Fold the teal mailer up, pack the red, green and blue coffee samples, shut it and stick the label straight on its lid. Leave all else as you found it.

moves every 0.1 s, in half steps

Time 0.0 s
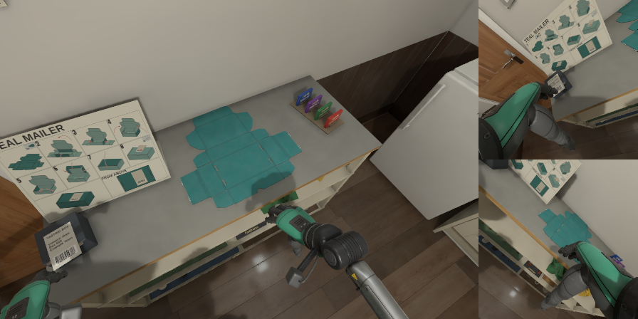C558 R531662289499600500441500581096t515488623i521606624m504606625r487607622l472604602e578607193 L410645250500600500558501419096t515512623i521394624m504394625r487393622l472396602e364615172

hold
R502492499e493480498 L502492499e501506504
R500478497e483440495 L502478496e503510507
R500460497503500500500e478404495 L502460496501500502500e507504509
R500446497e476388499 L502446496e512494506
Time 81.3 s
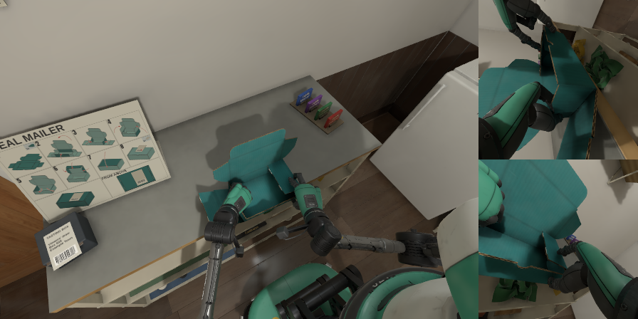C558 R548681326497591542495458590063t518526626i524601626m506607625r490540566l479539560e631679283 L497685330467571563416509447000t510460623i524451625m506448625r490457556l478458551e482663207

Rt501516497i501496501
Rt502516497
Rt501516496
Rt501516496
Rt501516495
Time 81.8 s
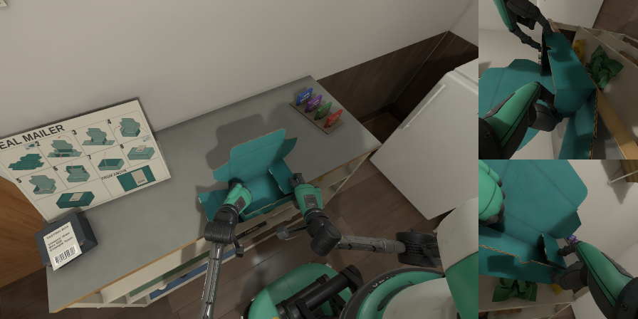C558 R548681326497591542494458591048t518541624i525601626m506607625r490540566l479539560e631679283 L497685330467571563416509447000t510460623i524451625m506448625r490457556l478458551e482663207

Rt501516495
Rt501514495
Rt500512495
hold
hold
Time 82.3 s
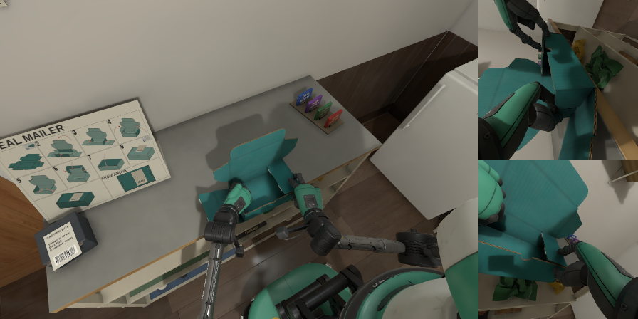C558 R548681326497591542494458591040t516549621i525601626m506607625r490540566l479539560e631679283 L497685330467571563416509447000t510460623i524451625m506448625r490457556l478458551e482663207

Rt499496501i500501500
Rt496481505
Rt496479505
Rt496479504i500499500
Rt499490502
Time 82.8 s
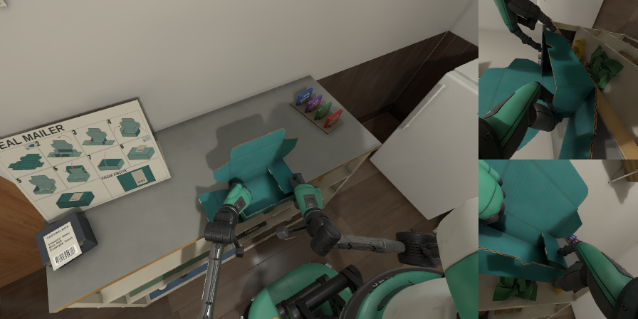C558 R548681326497591541494458591062t511527627i525602626m506607625r490540566l479539560e631679283 L497685330467571563416509447000t510460623i524451625m506448625r490457556l478458551e482663207

Rt501504500
Rt502510499
Rt502511498
hold
hold
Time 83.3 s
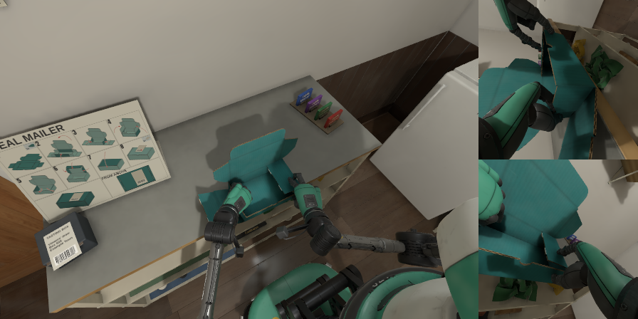C558 R548681326497591542494458591052t513537625i525601626m506607625r490540566l479539560e631679283 L497685330467571563416509447000t510460623i524451625m506448625r490457556l478458551e482663207

R500508503 L499518498t505482493i497509496m499508495
R501510504t500501500 L499516498t501500500i500501500m500501500
Rt500502500 L498512501t500501500i500499500m500499500
R501508504t501504500 L498506501t501501500i500498500m500498500
Rt501505499 L498498504t501501500i500497500m500498500
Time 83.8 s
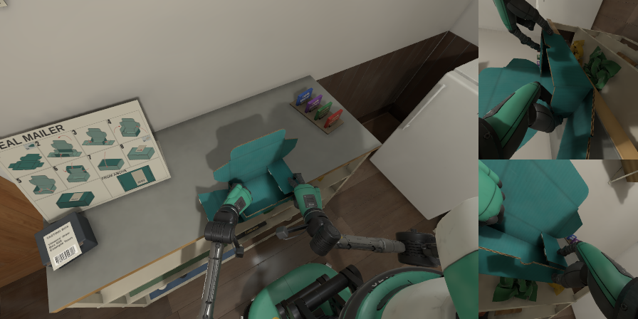C558 R548682326497591542494458591051t513538626i524601626m506607625r490540566l479539560e631679283 L498686330468572562416508447000t509464624i523450625m506446625r490457556l478458551e482663207

Rt501505499 L498492501t501501500i501494501m500497500
Rt500503499 L502470493t503508500i501485499m500492500r500502503l501502503
Rt500500499 L506446485t505515500i502479499m500487500r500503504l500501503
L510432477495500497500t504517500i500478497m500483500r500502506l500501503
L509432473489500493500t503517501i500481500m500482501l501503503
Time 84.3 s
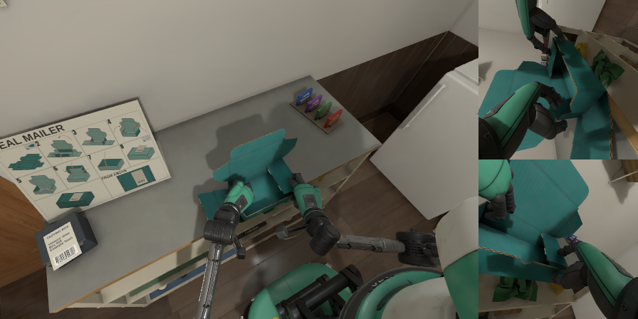C558 R548682326497591542494458591051t513538625i525602626m506607625r490540566l479539560e631679283 L499675326469574560416508446035t514479624i524428624m506430625r490460561l478459554e479661207

Rt500499501i500496501 L503438472480500485500l501502505
Rt500500501 L496450473473500478500t501505500m500493500r500500502
Rt500501501 L490460475467500475500r500500502
Rt500501500 L487468477466500473500r500500502l500500502
L484474477466498471500r500500502
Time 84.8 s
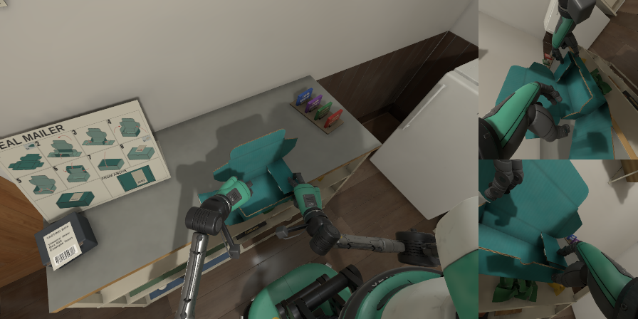C558 R548682326497591542494458591051t513537626i525601626m506607625r490540566l479539560e631679283 L498664318485590540418511444051t515486624i524420626m506420625r490460564l479461559e473655211

Rt499498500 L479478473469498471500r500500502
Rt499496500 L464486465472496468500
Rt498494500 L448494454477492468500
Rt500500499i500498501 L425500445481482469500
Rt501503500 L410504439486476473500
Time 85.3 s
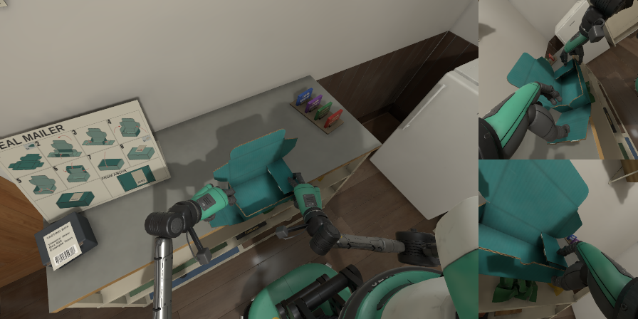C558 R548682326497591542494458591055t512534625i525601626m506607625r490540566l479539560e631679283 L486662306508598520427520434051t515486624i524420626m506420625r490460566l478461560e471651208

L412506445491476479500
Rt501503500 L427508456495480484500
L458506477
Ri500497501 L484504493498496497500
hold
